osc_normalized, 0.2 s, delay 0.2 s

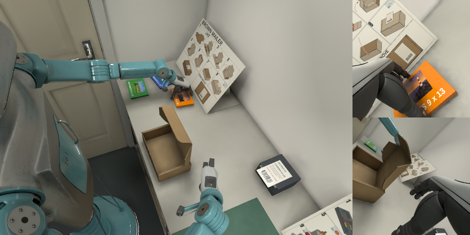R 521 -184 999, 22 29 -93, 48 80 36, 86, tips 15 -4 125, 21 97 126, 4 97 125. L 652 314 877, 1 1 -100, -99 14 -1, 64, tips 15 9 124, 15 -98 126, 6 -44 69. Base. Camera 281 -441 1781, 25 56 -79, 92 -38 2

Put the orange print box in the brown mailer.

[0.000, 0.000, 0.000, 0.000, 0.000, 0.000, -0.79, 0.000, 0.000, 0.000, 0.000, 0.000, 0.000, 0.000, 0.000, 0.000, -0.003, 0.001, 0.250, 0.000, 0.000, 0.000, -0.03, 0.000, 0.000, 0.000, 0.000, 0.000, 0.000, 0.000, 0.000, -0.009, 0.000, 0.000, 0.000]
